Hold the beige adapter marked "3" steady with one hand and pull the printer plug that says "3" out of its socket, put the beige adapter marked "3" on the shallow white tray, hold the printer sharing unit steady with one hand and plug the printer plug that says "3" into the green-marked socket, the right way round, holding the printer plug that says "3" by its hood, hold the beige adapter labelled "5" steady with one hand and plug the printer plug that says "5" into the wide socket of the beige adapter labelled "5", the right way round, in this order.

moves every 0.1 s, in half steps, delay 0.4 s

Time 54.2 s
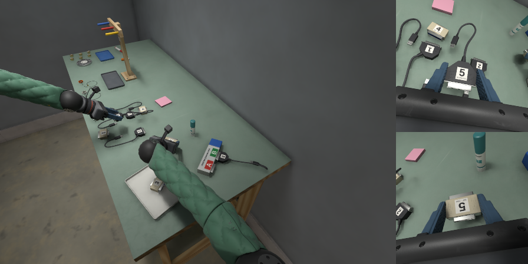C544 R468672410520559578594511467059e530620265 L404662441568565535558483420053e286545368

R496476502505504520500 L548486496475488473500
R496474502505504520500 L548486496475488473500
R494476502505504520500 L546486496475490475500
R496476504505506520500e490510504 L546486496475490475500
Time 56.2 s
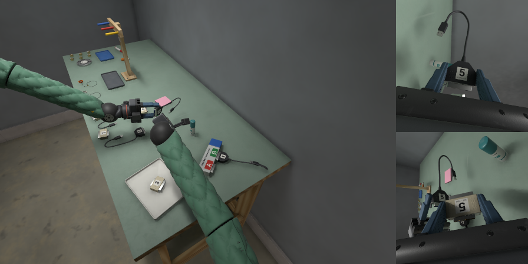C544 R465650417492553584555573459059e527635258 L454652440595511530510401503053e309567392

R496478502503504518500 L540488494475490475500
R496480500503504516500 L534488491477490477500
R498482500503504512500 L525486485481492481500
R498486500502502508500 L517486477485494485500
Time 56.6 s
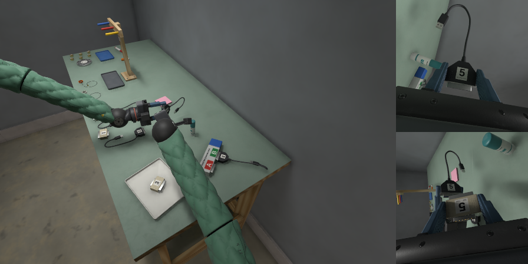C544 R465646418488549586542581460059e525639258 L464650440593499537491403522053e315574396

L507486474490496488500
R498492498502500502500 L499488472494496492500
L493488474
L493490478
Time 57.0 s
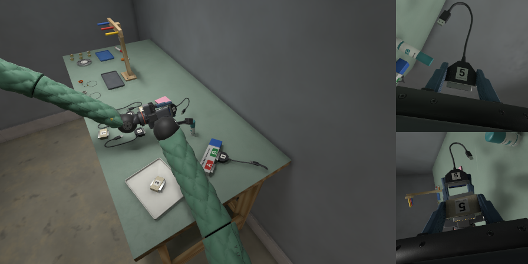C544 R464643419485547587533585459059e523641257 L470649439590492543476409535053e319577398

L493492486
L496494492
hold
L500496496
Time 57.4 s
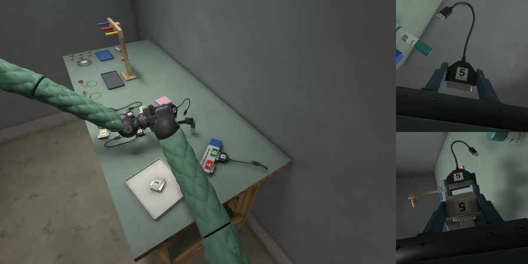C544 R464642419485546588531586460059e523642257 L470646433588489546469413539053e319577398

hold
hold
hold
hold
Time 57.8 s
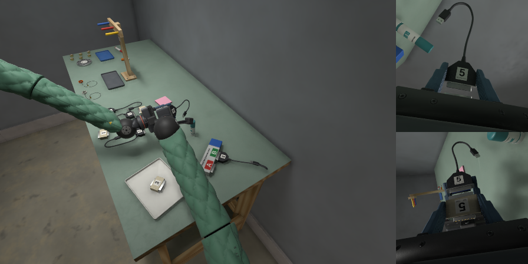C544 R464642419485546588531586460059e523642257 L470646432588489546469413539053e319577398

L498494496
hold
hold
hold
hold
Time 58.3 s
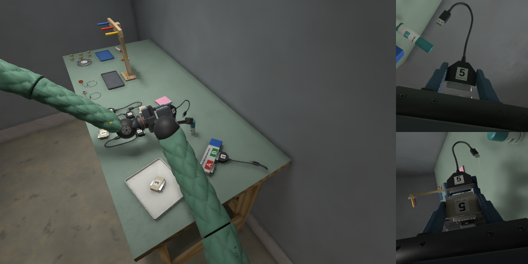C544 R464642419485546588531586460059e523642257 L470646432588489546469413539053e319577398

L500494492498500498500
L497492488496500494500
L497492488
L498494490
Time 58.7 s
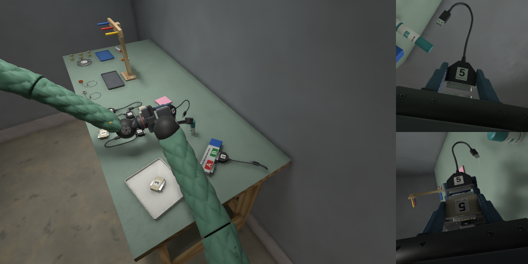C544 R464642419485546588531586460059e523642257 L470646432588489546469413539053e319577398

L498494492
R500498498 L496494492
R500498502500502500500 L496494490
R500500504 L493494488
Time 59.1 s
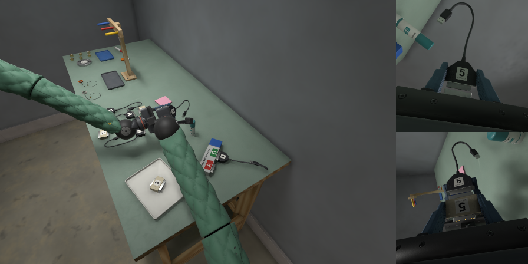C544 R464642419485546588531586460059e523642257 L469646431588488546467415541053e319577398

R502500506 L493492486502502498500
R504500508 L493492484
R506502508 L493492482
R506504510 L493492480
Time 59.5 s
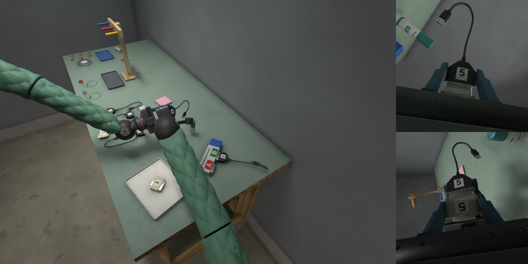C544 R464642419485546587531586460059e522642258 L469645430588488546467415541053e318576398

R507504512 L491492478
R507504514502504498500 L491492476
hold
L493492478
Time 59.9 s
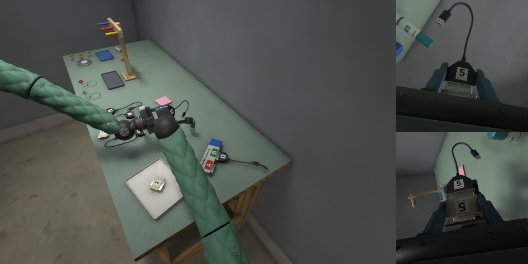C544 R464642419484546587531586460059e523642258 L468645430588488547467415540053e318576397

hold
L495492480
R508502508 L497494482
R506502504 L499494486
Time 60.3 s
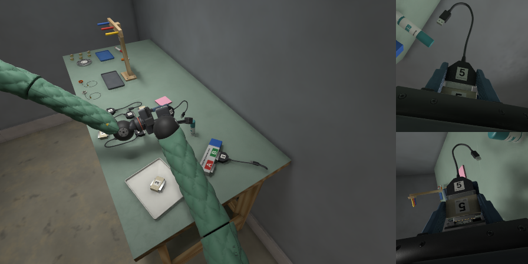C544 R463642420484546587531586460059e522642258 L468645429588488547467415540053e318576397

R504500502500502500500 L500494490
R502498498e498490510 L502496494500502500500
R502496496e498490510 L502496496
R500496494500500500500 L502496500500500500500
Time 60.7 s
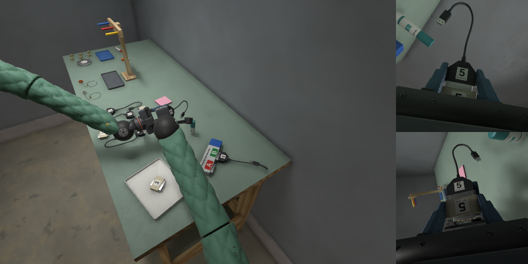C544 R464642419485546588531586460059e522642258 L468645429588488547467415540053e318576397

hold
hold
hold
L500496500500500500521
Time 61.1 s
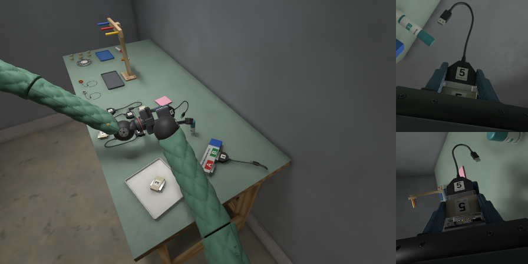C544 R464642419485546588531586460059e523642258 L468645429588488546467415541053e318576397

hold
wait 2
L500496496
L490496490
R500496500 L477498483
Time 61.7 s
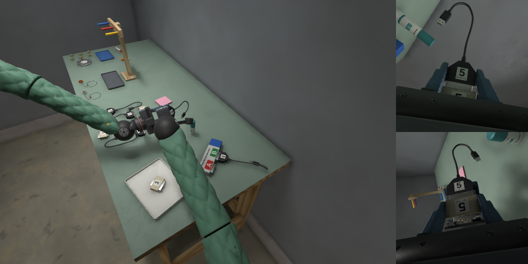C544 R464642419485546588531586460059e523642257 L468645429588488546467415541070e318576397

L461496476
R498496496 L447494470
R498500494500500496500 L428486463e459472476
R500506494500498490500 L418480455e455460470
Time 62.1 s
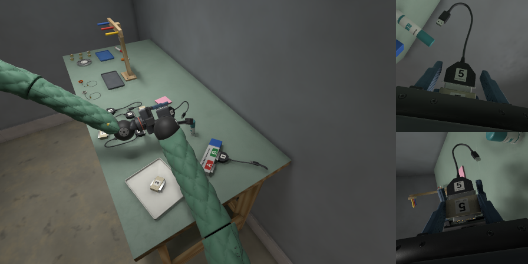C544 R464642419485546587531586460059e523642257 L467645428588488546468415541074e317575397

R500510494499494484500 L416472455e453454466
R502514492499490478500 L420472457
R502522492499488472500 L430470463
R502526492499488468500 L447476470500502500500
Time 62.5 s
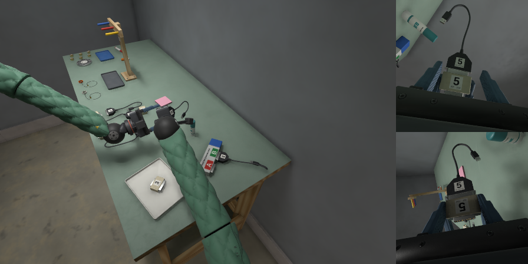C544 R464643419485547587532586460059e524641258 L455644422588488546467415541074e308567391

R502528490497488466500 L463482480
R502528490496486464500e513456515 L477486487
R502528490496486464500e511456518 L490492492
R504530490496486464500e509460516
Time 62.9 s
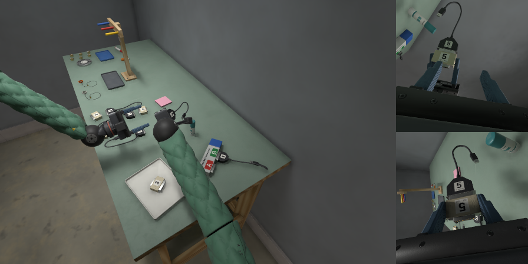C544 R464646418487549586547580462059e526637258 L441639414588488546468415541074e300558385

R503532488496486464500e505466516
R504530490498486464500e501468518
R502534490499486466500e497472518
R502534490499486466500
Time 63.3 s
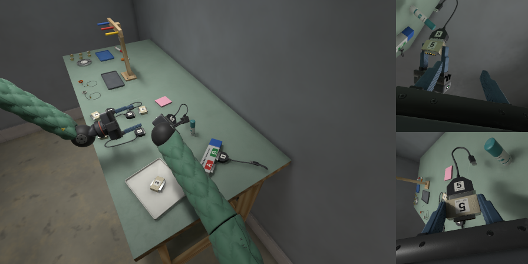C544 R465653417492553584569564466059e530630259 L435637412588489545468415541074e297554381

R501536488496486464500
R502538490496486464500 L498496498
R502538490497486466500
R502540490499488468500e487482523
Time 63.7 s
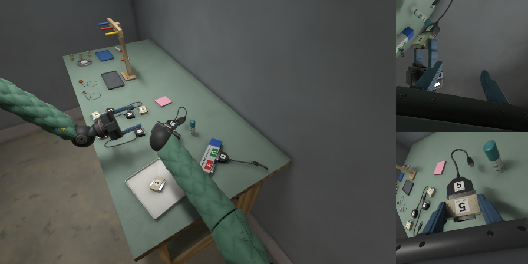C544 R466662415499556583588541474059e532622261 L435637411588488545468415541074e297554381

R504540492499490472500 L500496496
R502540494499492478500
R502540494499494486500
R500536494500496490500
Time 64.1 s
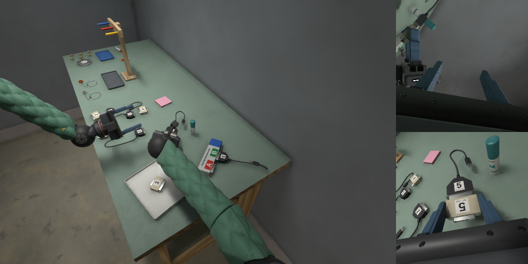C544 R466670414504557582596519482059e532619263 L435637412588488545468415541074e297554381

R498526496
R498516496
R500508496e488502510
R500504496e489498512
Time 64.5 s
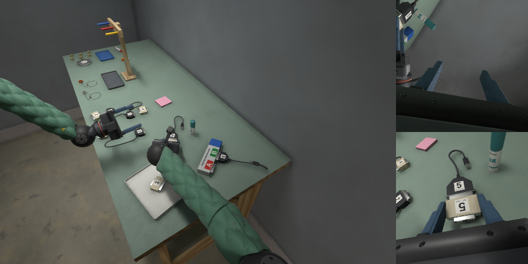C544 R467680413508557582599502488059e530619265 L435637412588488545468415541074e297554381

Re489500512
R498498498
hold
hold
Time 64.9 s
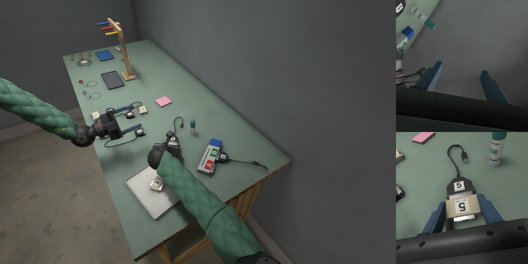C544 R467684413509557582599501489059e529620265 L435637411588488545468415541074e297554381

R498498498500500502515
hold
hold
hold
R500494496
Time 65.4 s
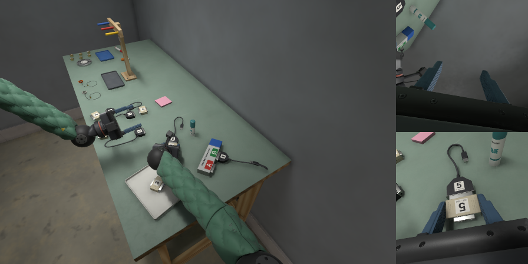C544 R467684413509557582599500489059e529620265 L435637411588488545468415541074e297554381

R500484494
R500470490
R497448484
R497430478e516462501
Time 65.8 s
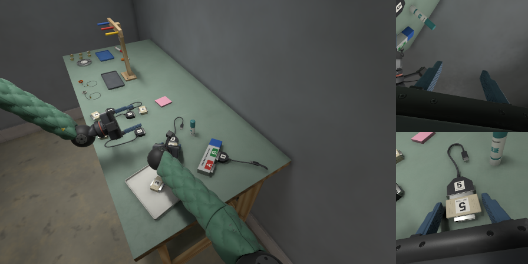C544 R467684413509557582599501489074e529620265 L435637412588488545468415541074e297554381

R497418470e520452501
R497412466e524450495
R494412462e524450493
R494420462e520452495
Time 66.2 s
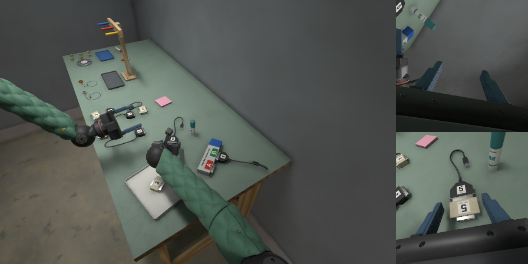C544 R467675410509557582599501489074e533615264 L435637411588488545468415541074e297554381

R497436470e514462497
R497456480e504480502
R498476490
hold
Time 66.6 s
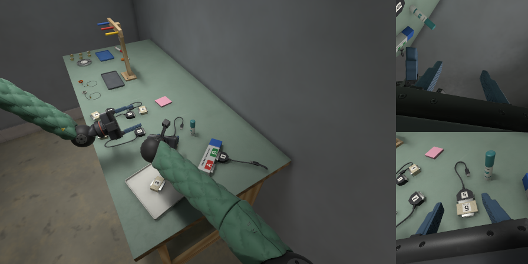C544 R466659404509557582599501489074e538607261 L435637411588488545468415541074e297554381

hold
hold
R500496496
hold
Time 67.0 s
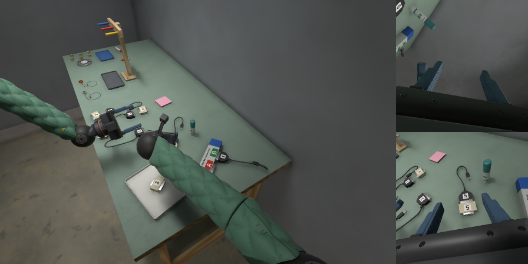C544 R466652401509557582599501489074e541601260 L435637412588488545468415541074e297554381

hold
hold
hold
hold
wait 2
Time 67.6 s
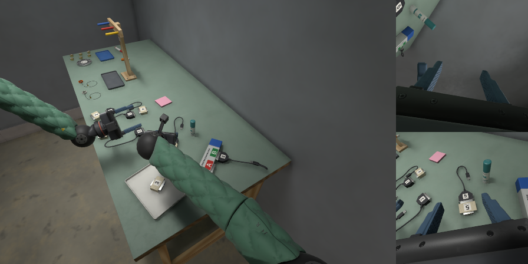C544 R466652401509557582599501489074e541601260 L435637411588488545468415541074e297554381

hold
hold
hold
hold
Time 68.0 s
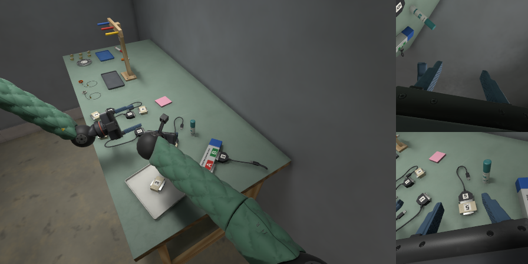C544 R466652401509557582599501489074e541601260 L435637412588488545468415541074e297554381

hold
hold
hold
hold
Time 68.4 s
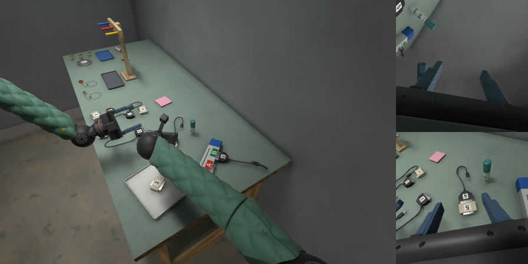C544 R466652401509557582599501489074e541601260 L435637412588488545468415541074e297554381

done
